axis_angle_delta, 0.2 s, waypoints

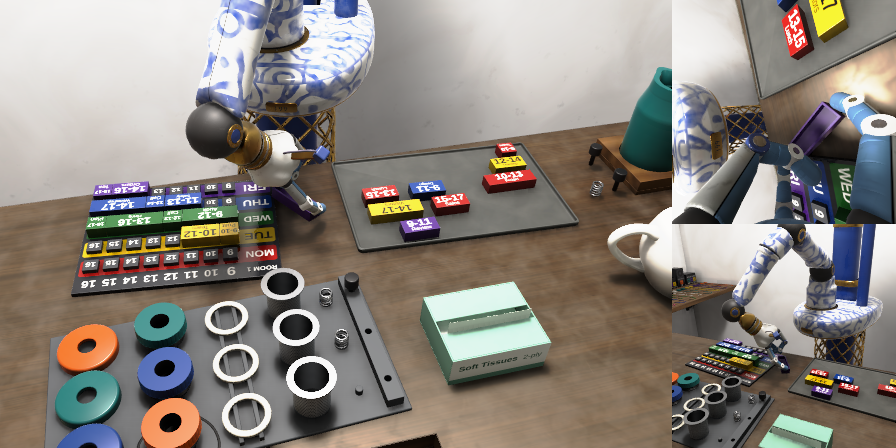R 425 95 64, -58 41 -70, 51 -49 -71, 88, tips 0 26 96, 56 32 147, -56 32 147. Base. Camera 1272 171 706, -75 -2 -66, -4 100 1

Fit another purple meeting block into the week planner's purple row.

position: -0.1 -0.1 -0.9; rotation: -0.06 -0.81 0.58 0.9; gripper: 8.8; thumb: 0.0 0.0 0.1; index: 0.0 0.0 0.0; middle: 0.0 0.0 0.0
base: 0.0 0.0 0.0
